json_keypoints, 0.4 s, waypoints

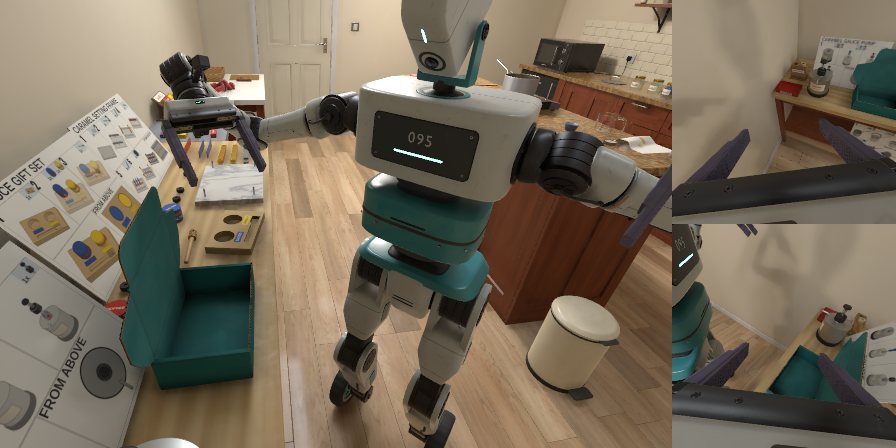R 360 -294 1158, 25 78 -57, 96 -28 4, 128. L 320 392 1234, 74 -24 -63, -27 -96 5, 128. Base. Camera 769 235 1450, -70 -47 -54, -57 82 4
{"right": {"points": [329.8, -387.9, 1225.8, 289.3, -273.0, 1155.0, 431.1, -314.9, 1160.3]}, "left": {"points": [231.2, 421.3, 1309.5, 300.5, 321.3, 1238.4, 340.0, 463.7, 1230.5]}, "base": [0.0, 0.0, 0.000]}

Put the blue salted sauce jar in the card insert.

{"right": {"points": [330.7, -389.1, 1224.8, 290.1, -274.1, 1154.1, 431.9, -316.2, 1159.2]}, "left": {"points": [232.9, 419.8, 1309.3, 302.2, 319.8, 1238.0, 341.6, 462.3, 1230.2]}, "base": [0.3, 0.0, -0.159]}
